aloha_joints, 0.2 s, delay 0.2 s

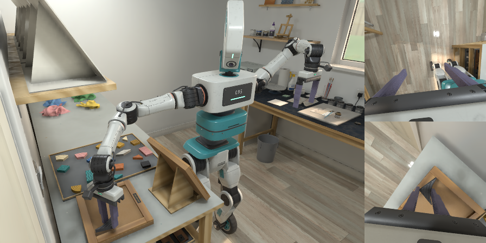R joints 109 97 -122 61 -85 77 25, 257 -739 78, 0 0 -100, -88 -48 0, 39. L joints -12 130 38 114 -46 91 -138, 339 280 382, 0 0 -100, 0 -100 0, 128. Torso joints 396. Base. Camera 981 -899 804, -76 51 -41, 55 83 1
[-0.201, 2.270, 0.656, 1.989, -0.798, 1.588, -2.407, 1.00, 1.898, 1.698, -2.136, 1.065, -1.486, 1.339, 0.439, 0.30, 0.396, 0.000, 0.000, 0.000]

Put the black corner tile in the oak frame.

[-0.202, 2.270, 0.655, 1.990, -0.799, 1.586, -2.407, 1.00, 1.901, 1.668, -2.181, 0.965, -1.436, 1.323, 0.980, 0.21, 0.397, 0.000, 0.000, 0.000]
